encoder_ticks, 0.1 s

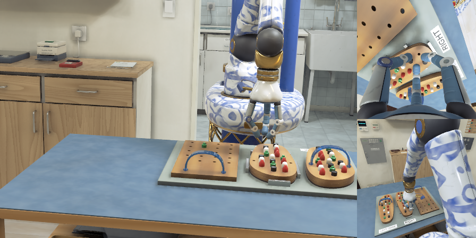R joints -22 24 -14 122 10 35 -112, 438 66 876, 1 0 -100, -38 93 0, 22, tips 0 -19 147, 17 10 146, -16 9 147. Torso joints 516. Base. Camera 1938 19 1269, -96 -13 -24, -14 99 3
1798,2319,1886,3434,2163,2447,779,22,0,-19,147,17,10,146,-16,9,147,516,0,0,2048

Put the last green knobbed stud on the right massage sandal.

1890,2315,1885,3436,2161,2450,687,22,0,-19,147,17,10,146,-16,9,147,516,0,0,2048
